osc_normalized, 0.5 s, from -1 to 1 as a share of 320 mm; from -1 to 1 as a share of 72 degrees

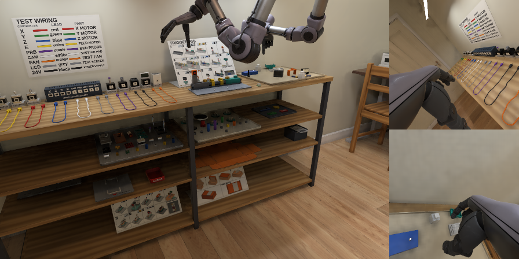R 485 -513 1001, 0 0 -100, 41 -91 0, 34, tips 15 13 124, 23 80 126, 5 43 74, -11 40 66, -27 38 59. L 472 333 1140, 12 23 -97, -62 -74 -25, 96, tips 15 12 123, 26 -105 124, 5 -106 125, -16 -106 122, -40 -102 103. Base. Camera -400 1179 1236, 63 -67 -39, -74 -67 -5

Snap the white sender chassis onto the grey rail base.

[0.000, 0.000, 0.000, 0.000, 0.000, 0.000, 0.30, 0.000, 0.000, 0.000, 0.000, 0.000, 0.000, 0.000, 0.000, 0.000, 0.000, 0.000, 0.000, 0.000, 0.000, 0.000, 0.000, 0.000, 0.000, 0.000, 0.000, 0.000, -1.00, 0.000, 0.000, 0.000, 0.000, 0.000, 0.000, 0.000, 0.000, 0.000, 0.000, 0.000, 0.000, 0.000, 0.000, 0.000, -0.021, -0.129, 0.019]
